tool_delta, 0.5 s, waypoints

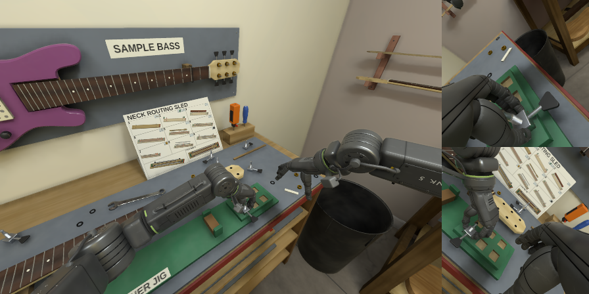R 208 381 356, 0 100 0, -62 0 78, 81, tips 13 -10 103, 18 89 104, 3 90 105, -11 90 102, -24 88 86. L 83 515 380, 2 100 -4, -82 -1 -58, 20, tips 13 -22 105, 19 -55 106, 5 -55 105, -8 -36 47, -18 -35 42. Base. Head -4 34. Camera 565, 0 56 83, 100 0 0

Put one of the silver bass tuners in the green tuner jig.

R500500500 L500500500500500500504t500502500i499498500m500498500r500500500l500500500 B500500500
